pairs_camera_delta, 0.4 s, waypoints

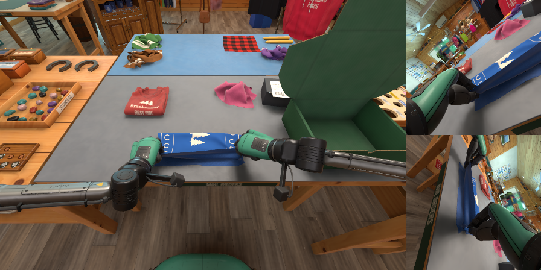R 133 61 561, 1 26 97, -89 -43 13, 0, tips 14 43 124, 19 52 126, 4 50 126, -13 47 122, -28 49 109. L -142 66 556, 0 29 96, 1 96 -29, 0, tips 16 -43 125, 23 -51 126, 4 -48 125, -12 -47 122, -28 -49 109. Base. Head 0 43. Camera 500, 0 -65 -76

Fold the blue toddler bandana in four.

R: position x=+0 y=+8 z=+1 rotation rx=+0.0 ry=+0.2 rz=-0.1 thumb thumb_x=+3 thumb_y=+21 thumb_z=-9 index index_x=+0 index_y=-14 index_z=-6 middle middle_x=+1 middle_y=-7 middle_z=-4 ring ring_x=+0 ring_y=+0 ring_z=+0 little little_x=+0 little_y=+0 little_z=+0 | L: position x=+0 y=+8 z=+1 rotation rx=+0.1 ry=+0.1 rz=+0.0 thumb thumb_x=+2 thumb_y=-22 thumb_z=-10 index index_x=-4 index_y=+12 index_z=-5 middle middle_x=+0 middle_y=+5 middle_z=-3 ring ring_x=+0 ring_y=+0 ring_z=+0 little little_x=+1 little_y=-1 little_z=+0 | base forward=+0 left=+0 turn_left=+0.0
